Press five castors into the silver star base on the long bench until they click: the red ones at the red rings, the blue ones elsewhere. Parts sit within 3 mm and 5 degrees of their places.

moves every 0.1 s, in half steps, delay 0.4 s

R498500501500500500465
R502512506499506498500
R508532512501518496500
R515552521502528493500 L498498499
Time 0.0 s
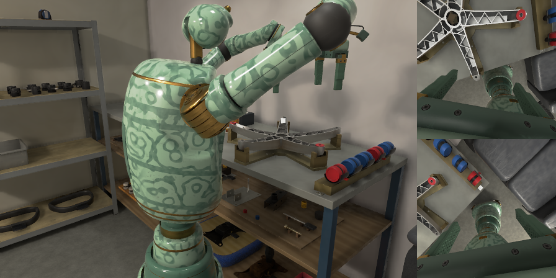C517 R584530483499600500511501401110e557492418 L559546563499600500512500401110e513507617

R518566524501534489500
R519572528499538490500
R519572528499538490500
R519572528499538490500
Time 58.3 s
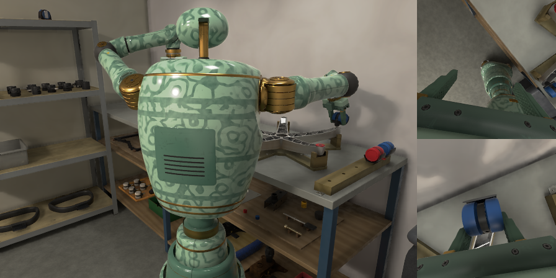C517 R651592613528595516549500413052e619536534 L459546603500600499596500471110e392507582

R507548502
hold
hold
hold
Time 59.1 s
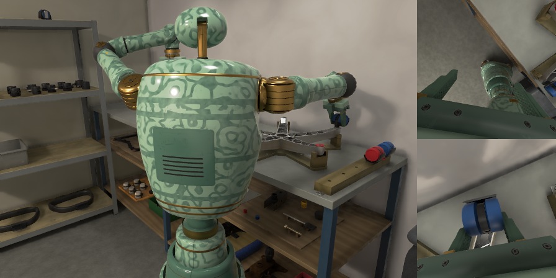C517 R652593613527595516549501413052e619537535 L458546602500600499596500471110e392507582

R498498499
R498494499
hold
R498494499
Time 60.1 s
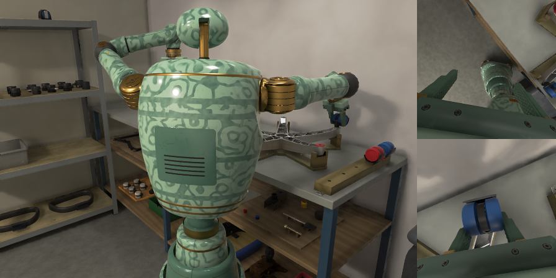C517 R652593613527595516549501413052e619536534 L459546603499600499596500471110e392507582

R502486499
R502458499
R499432498
R500418494498502501500
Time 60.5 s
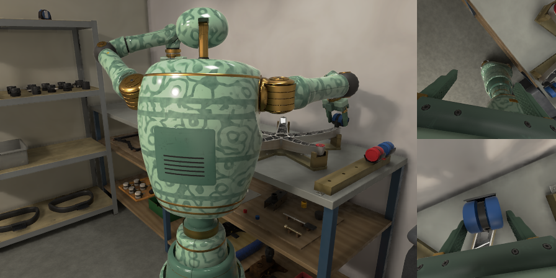C517 R651592612528595516549501413075e620536534 L459546603500600499596500471110e392507582

R501426483497510503500
R504448465497524505500
R507472448496532507500
R508486437497536509500
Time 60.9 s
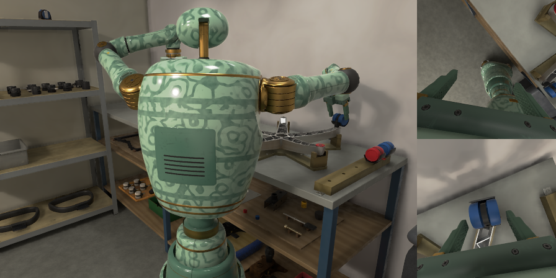C517 R651583612528595516549500413075e619533533 L459546603500600499596500471110e392507582

R507496433497538509500
R508500431498538509500
R509502433498536509500
R507506433498536509500
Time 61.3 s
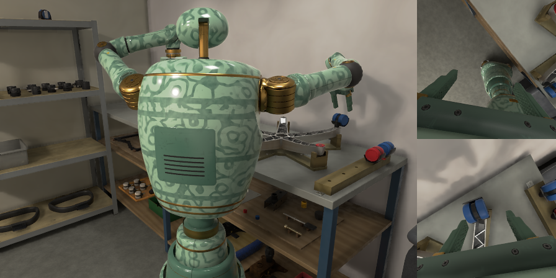C517 R652573604526596509533500406075e620527531 L459546603500600499596500471110e392507582

R505510434499536511500
R505512434501536510500
R506516436501536510500
R506518436501538510500
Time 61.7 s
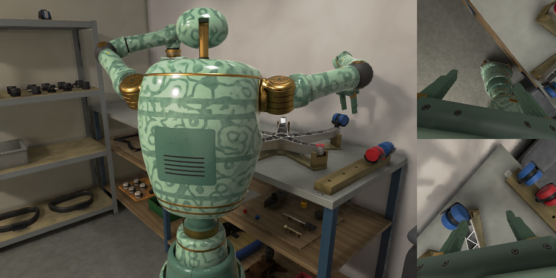C517 R653573591521598502507500400075e624526521 L459546603500600499596500471110e392507582

R506518438501536510500
R506518438503536510500
R506518438503536510500
R506518438503536510500
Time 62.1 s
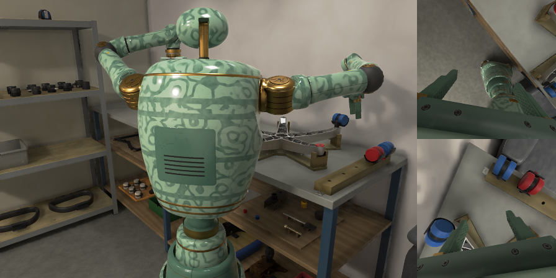C517 R654576577514599498481501402075e628528510 L459546603500600499596500471110e392507582

R506516438504536507500
R507516439504536507500
R507518439507538508500
R505522440507536508500
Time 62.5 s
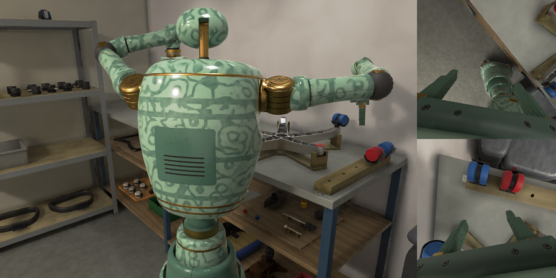C517 R655580564506600497456500410075e630532499 L459546603500600499596500471110e392507582

R505526446506532506500
R504530459504526505500
R505526474503518503500
R500514487
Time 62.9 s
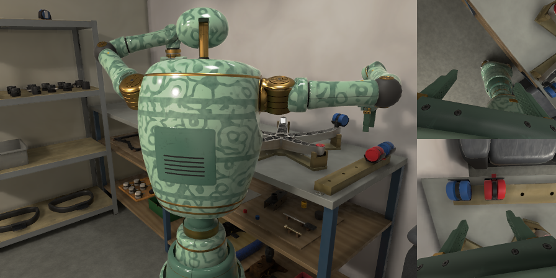C517 R656584552500600500433501425075e630536487 L459546603500600499596500471110e392507582

hold
hold
hold
R499526502
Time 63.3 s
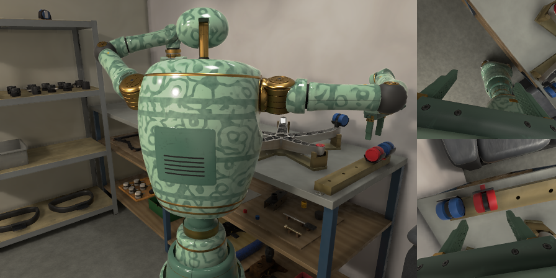C517 R657590544498600503422500437075e628539478 L459546603500600499596500471110e392507582

R497554503
R497576503
R497580503
R498568501
R498546499
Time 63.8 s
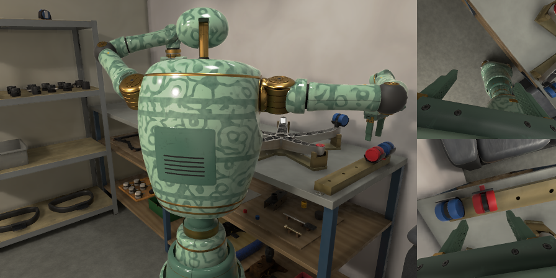C517 R657592544498600503422500437075e628539477 L459546603500600499596500471110e392507582

R498528499
R500516500
R500506500500498500500
hold
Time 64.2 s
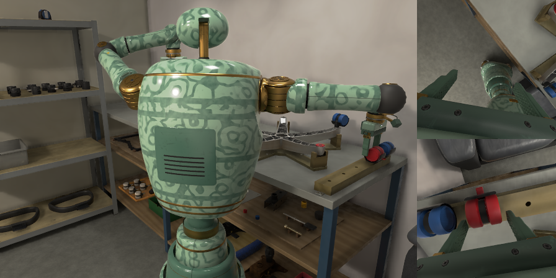C517 R657607545498600503422500437075e629540479 L459546603500600499596500471110e392507582

hold
R500500500500500500460
R500500500500500500460
R499500498500500500460
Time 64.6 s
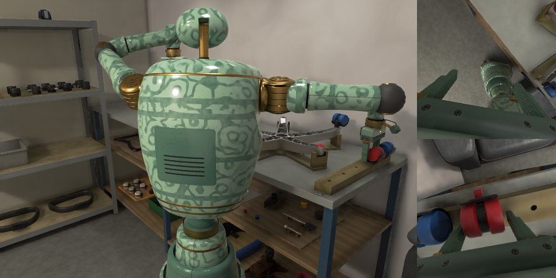C517 R657611545498600503422500437075e629540480 L459546603500600499596500471110e392507582

R499498498500500500490
R499498498500500500490
R500498500500500500490
hold
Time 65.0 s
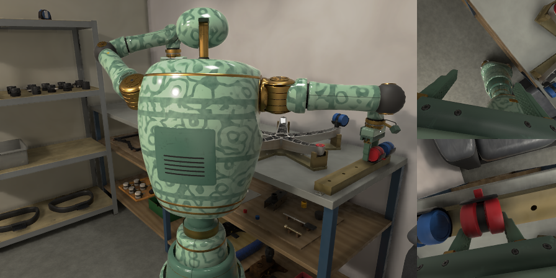C517 R657611545498600503423500437052e629540480 L459546603500600499596500471110e392507582

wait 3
R499480498
R499458498
R499428498
R496410499
R483412499
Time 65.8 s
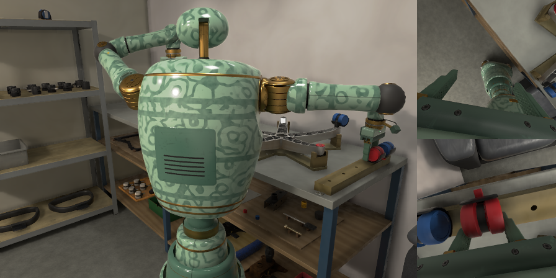C517 R657611545497600503423500437053e629540480 L459546603500600499596500471110e392507582

R465430500
R435448501498502499500
R410464498
R395472498498500499500e495506485
